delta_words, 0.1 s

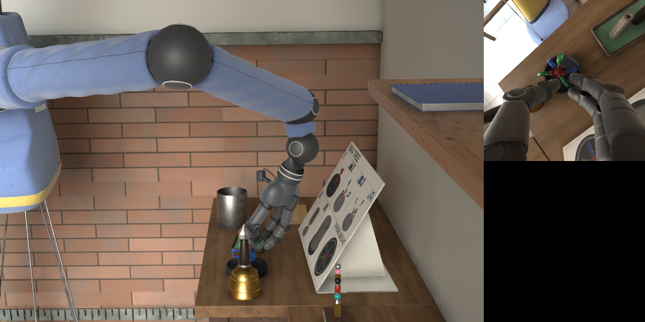R 36 633 1651, -38 92 12, 67 18 72, 14, tips 0 -19 176, 15 18 178, -15 18 178. Base. Camera 721, 0 25 97, 100 1 0

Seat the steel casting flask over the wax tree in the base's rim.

R right 4 up 25 open 37t500479500i500521500m500521500 B500500500
